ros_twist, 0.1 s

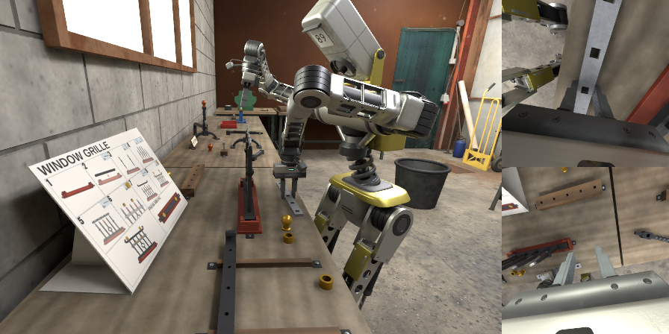R 324 -331 323, 19 -7 -98, -35 -94 0, 38. L 249 -68 13, 0 0 -100, 96 -27 0, 28. Base. Camera 729 725 408, -37 -88 -30, -92 38 1

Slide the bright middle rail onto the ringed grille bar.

right_twist: {linear: {x: 0.000, y: 0.000, z: 0.000}, angular: {x: 0.00, y: 0.00, z: 0.00}}
right_gripper: {position: 0.038}
left_twist: {linear: {x: 0.000, y: 0.000, z: 0.060}, angular: {x: 0.00, y: 0.00, z: 0.00}}
left_gripper: {position: 0.018}
cmd_vel: {linear: {x: 0.000, y: 0.000}, angular: {z: 0.00}}
